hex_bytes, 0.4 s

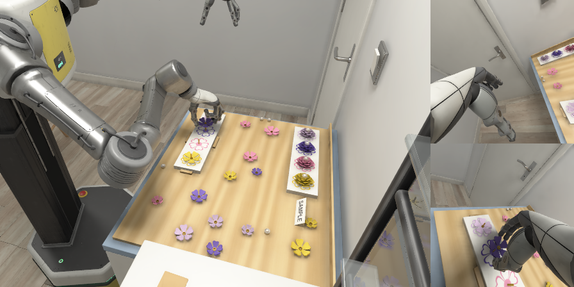R -25 628 891, 1 100 1, 93 -1 36, 51, tips 13 15 133, 25 82 135, 7 82 136, -10 43 69. L 19 366 1148, 0 100 0, -100 0 -9, 104, tips 9 10 133, 25 -112 135, 6 -113 135, -11 -113 131. Base. Camera 702, 1 64 77, 100 -1 0

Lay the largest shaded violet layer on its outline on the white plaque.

7FB7FD88D8037FF7E58B8800800800800800800800800800800800800800800800800800800000800800800800800800800800800800800800800800800
